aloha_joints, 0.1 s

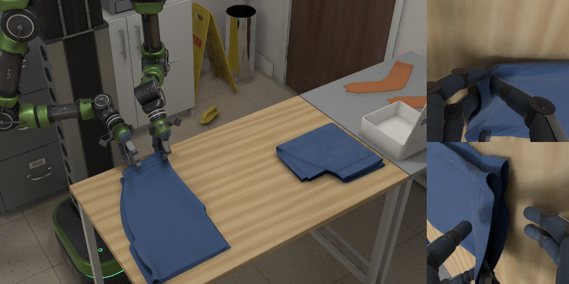R joints -65 -27 121 -70 -66 -97, 352 -15 829, 55 9 -83, -83 6 -55, 62, tips 0 -40 145, 12 38 147, -12 39 147. L joints -32 -19 129 -25 -66 -146, 400 77 847, 18 -5 -98, 98 0 18, 0, tips 0 -4 143, 12 -21 144, -12 -9 149. Torso joints 595. Base. Camera 1819 -650 2158, -66 43 -62, 55 83 -1
[-0.565, -0.332, 2.258, -0.428, -1.148, -2.547, 0.00, 0.000, -0.004, 0.143, 0.012, -0.021, 0.144, -0.012, -0.009, 0.149, -1.132, -0.464, 2.118, -1.216, -1.149, -1.689, 0.49, 0.000, -0.040, 0.145, 0.012, 0.038, 0.147, -0.012, 0.039, 0.147, 0.595, 0.000, 0.000, 0.000]

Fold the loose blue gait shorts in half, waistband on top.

[-0.563, -0.331, 2.262, -0.426, -1.153, -2.551, 0.00, 0.000, -0.022, 0.130, 0.012, -0.020, 0.144, -0.012, 0.019, 0.135, -1.128, -0.457, 2.115, -1.212, -1.147, -1.696, 0.54, 0.000, -0.045, 0.146, 0.012, 0.043, 0.147, -0.012, 0.044, 0.147, 0.595, 0.000, 0.000, 0.000]
